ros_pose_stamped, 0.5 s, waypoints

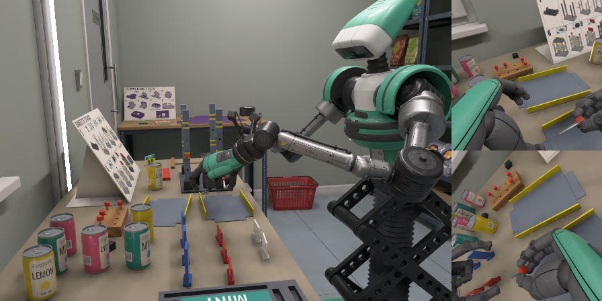R 574 131 923, 15 94 -31, 79 -30 -53, 5, tips 15 37 124, 24 57 125, 6 56 125, -10 43 56, -22 42 51. L 611 210 929, 4 -50 -86, -99 10 -11, 73, tips 15 -5 124, 24 -93 126, 6 -93 125, -10 -40 66, -22 -39 60. Base. Camera 718 1211 1229, -13 -97 -20, -99 14 -2
right_pose: {position: {x: 0.5742, y: 0.1308, z: 0.9231}, orientation: {x: -0.743, y: -0.321, z: -0.315, w: 0.496}}
right_gripper: {position: 0.0049}
right_thumb: {thumb_x: 0.0152, thumb_y: 0.0369, thumb_z: 0.1239}
right_index: {index_x: 0.0243, index_y: 0.0573, index_z: 0.1249}
right_middle: {middle_x: 0.0057, middle_y: 0.0564, middle_z: 0.1246}
right_ring: {ring_x: -0.0097, ring_y: 0.0432, ring_z: 0.0558}
right_little: {little_x: -0.0220, little_y: 0.0418, little_z: 0.0509}
left_pose: {position: {x: 0.6106, y: 0.2098, z: 0.9286}, orientation: {x: 0.637, y: -0.726, z: 0.211, w: 0.154}}
left_gripper: {position: 0.0726}
left_thumb: {thumb_x: 0.0151, thumb_y: -0.0054, thumb_z: 0.1243}
left_index: {index_x: 0.0239, index_y: -0.0933, index_z: 0.1256}
left_middle: {middle_x: 0.0062, middle_y: -0.0926, middle_z: 0.1254}
left_ring: {ring_x: -0.0099, ring_y: -0.0401, ring_z: 0.0659}
left_little: {little_x: -0.0215, little_y: -0.0390, little_z: 0.0597}
base: {forward: 0.0000, left: 0.0000, turn_left: 0.000}

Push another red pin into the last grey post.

right_pose: {position: {x: 0.4952, y: 0.0401, z: 0.9568}, orientation: {x: -0.712, y: -0.335, z: -0.331, w: 0.521}}
right_gripper: {position: 0.0000}
right_thumb: {thumb_x: 0.0162, thumb_y: 0.0466, thumb_z: 0.1209}
right_index: {index_x: 0.0229, index_y: 0.0515, index_z: 0.1229}
right_middle: {middle_x: 0.0054, middle_y: 0.0519, middle_z: 0.1229}
right_ring: {ring_x: -0.0098, ring_y: 0.0434, ring_z: 0.0556}
right_little: {little_x: -0.0217, little_y: 0.0418, little_z: 0.0509}
left_pose: {position: {x: 0.5392, y: 0.1212, z: 0.8962}, orientation: {x: 0.682, y: -0.702, z: 0.191, w: -0.070}}
left_gripper: {position: 0.0294}
left_thumb: {thumb_x: 0.0150, thumb_y: -0.0271, thumb_z: 0.1243}
left_index: {index_x: 0.0239, index_y: -0.0703, index_z: 0.1256}
left_middle: {middle_x: 0.0061, middle_y: -0.0686, middle_z: 0.1253}
left_ring: {ring_x: -0.0099, ring_y: -0.0402, ring_z: 0.0661}
left_little: {little_x: -0.0213, little_y: -0.0390, little_z: 0.0597}
